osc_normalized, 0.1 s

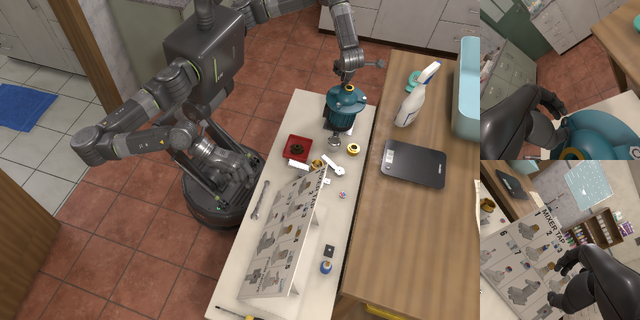R 386 -393 1072, 43 -20 -88, 86 41 32, 35, tips 15 22 125, 24 72 126, 6 72 125, -10 40 66, -21 39 60. L 461 271 974, 0 0 -100, 39 -92 0, 19, tips 15 -30 125, 24 -63 125, 7 -64 125, -10 -41 66, -21 -39 59. Base. Camera 708 -831 1976, -33 46 -82, 85 53 -4

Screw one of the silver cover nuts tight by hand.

[0.002, 0.003, 0.000, 0.000, 0.000, 0.000, 0.26, 0.000, 0.000, 0.000, 0.000, 0.000, 0.000, 0.000, 0.000, 0.000, 0.000, 0.000, 0.000, 0.000, 0.000, 0.000, 0.000, 0.000, 0.000, 0.002, 0.001, 0.014, 0.83, 0.000, 0.000, 0.000, 0.000, 0.000, 0.000, 0.000, 0.000, 0.000, 0.000, 0.000, 0.000, 0.000, 0.000, 0.000, 0.000, 0.000, 0.000]
